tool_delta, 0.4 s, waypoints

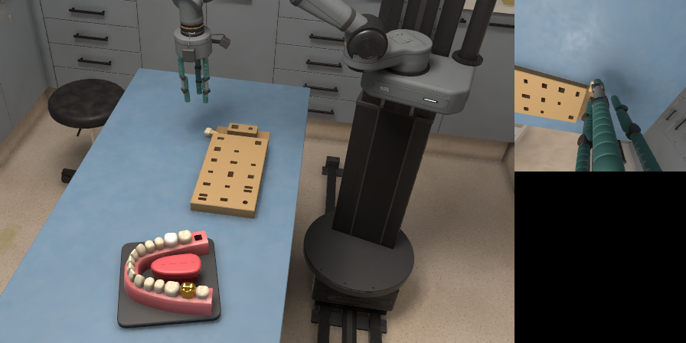R -129 877 1382, 5 100 -1, -81 4 58, 45. Base. Camera 1869, 3 64 77, 100 -5 0

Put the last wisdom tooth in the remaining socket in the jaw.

R500500529505499426500 B500500500
